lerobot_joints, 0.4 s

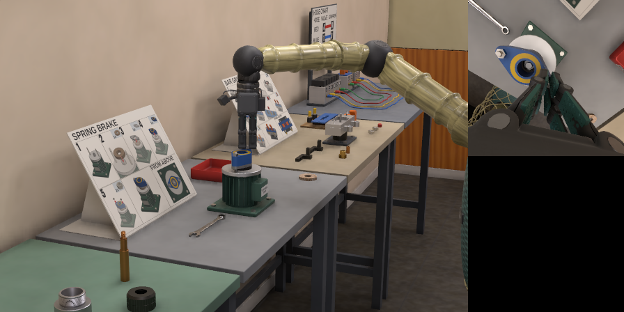R joints 121 40 71 92 -66 -91 -139, 779 -192 180, 0 1 -100, 13 -99 -1, 6. Torso joints 490. Camera 414 1890 680, 18 -95 -25, -98 -19 0
{"j1.pos": 121.2, "j2.pos": 40.1, "j3.pos": 71.2, "j4.pos": 92.2, "j5.pos": -66.5, "j6.pos": -91.1, "j7.pos": -139.0, "grip.pos": 5, "t1.pos": 490.1}

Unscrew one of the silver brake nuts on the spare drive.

{"j1.pos": 120.8, "j2.pos": 40.1, "j3.pos": 71.7, "j4.pos": 92.3, "j5.pos": -67.0, "j6.pos": -91.5, "j7.pos": -149.7, "grip.pos": 21, "t1.pos": 490.2}
